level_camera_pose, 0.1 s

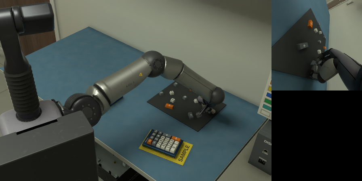R 310 959 1068, 31 94 14, -40 0 92, 5, tips 14 26 91, 15 50 92, 5 36 58, -8 34 52. Base. Camera 1787, 1 62 78, 100 -1 0
R578740517531594514460500592005t500500500i500500500m500500500r500500500 B500500500

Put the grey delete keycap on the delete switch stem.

R570735519529594518446500584000t500503499i500498499m500501498r500500499
